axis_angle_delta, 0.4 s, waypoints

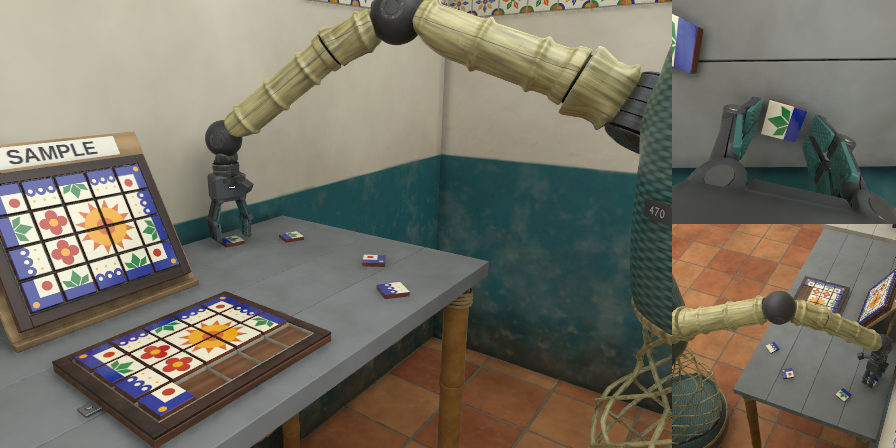R 879 -585 31, 0 0 -100, 88 48 0, 64. Base. Camera 723 671 410, -8 -96 -28, -100 9 -1

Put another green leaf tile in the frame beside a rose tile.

position: 0.0 0.0 -0.9
base: 0.0 0.0 0.0
